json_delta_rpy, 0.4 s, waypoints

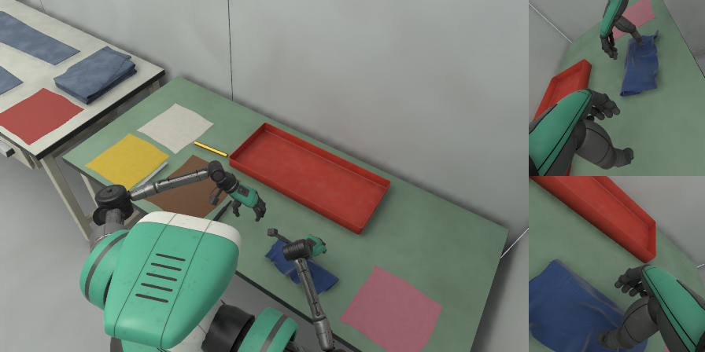R 484 -125 61, 1 -1 -100, 99 -15 1, 74, tips 15 3 124, 21 91 125, 4 91 125, -13 92 121, -28 93 108. L 505 122 97, -1 -1 -100, -30 95 -1, 60, tips 15 -13 125, 21 -85 126, 4 -89 125, -12 -92 122, -27 -92 108. Base. Camera -202 -317 1274, 58 31 -76, 49 -87 3

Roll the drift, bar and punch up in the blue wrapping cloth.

{"right": {"position": {"x": -6.4, "y": -34.0, "z": 4.3}, "rotation": {"roll": 0.0, "pitch": 0.0, "yaw": 2.1}, "thumb": {"thumb_x": 0.0, "thumb_y": -0.2, "thumb_z": 0.0}, "index": {"index_x": 0.0, "index_y": 0.2, "index_z": 0.0}, "middle": {"middle_x": 0.0, "middle_y": 0.2, "middle_z": 0.0}, "ring": {"ring_x": 0.1, "ring_y": 0.1, "ring_z": 0.0}, "little": {"little_x": 0.1, "little_y": 0.0, "little_z": 0.0}}, "left": {"position": {"x": 4.8, "y": -76.2, "z": -18.5}, "rotation": {"roll": 0.2, "pitch": 0.1, "yaw": 26.1}, "grip": 0.77, "thumb": {"thumb_x": -0.5, "thumb_y": 10.7, "thumb_z": -0.3}, "index": {"index_x": 0.5, "index_y": -5.7, "index_z": -0.2}, "middle": {"middle_x": -0.5, "middle_y": -2.2, "middle_z": 0.0}, "ring": {"ring_x": 0.0, "ring_y": -0.4, "ring_z": 0.1}, "little": {"little_x": -0.3, "little_y": -1.6, "little_z": -0.1}}}
